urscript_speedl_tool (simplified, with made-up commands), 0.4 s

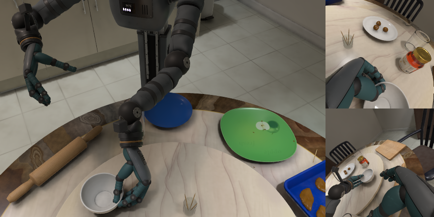R -285 506 606, 82 48 -31, -43 18 -88, 96, tips 15 -12 123, 21 106 124, 4 106 125, -13 107 122, -28 104 102. L -106 667 341, -55 60 -58, -83 -30 47, 0, tips 15 -39 123, 20 -52 124, 4 -57 125, -13 -51 122, -28 -52 110. Camera 745, 0 71 71, 100 0 0

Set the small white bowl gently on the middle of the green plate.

right: speedl(in_tool([0.000, 0.000, 0.000, 0.00, 0.00, 0.00]), a=5)
right: rq_move(0)
right: set_thumb([0.000, 0.000, 0.000])
right: set_index([0.000, 0.000, 0.000])
right: set_middle([0.000, 0.000, 0.000])
right: set_ring([0.000, 0.000, 0.000])
right: set_little([0.000, 0.000, 0.000])
left: speedl(in_tool([0.013, 0.006, -0.015, 0.00, 0.00, 0.00]), a=5)
left: rq_move(255)
left: set_thumb([0.000, 0.000, 0.000])
left: set_index([-0.001, 0.003, 0.000])
left: set_middle([0.000, 0.000, 0.000])
left: set_ring([0.000, 0.000, 0.000])
left: set_little([0.000, 0.000, 0.000])
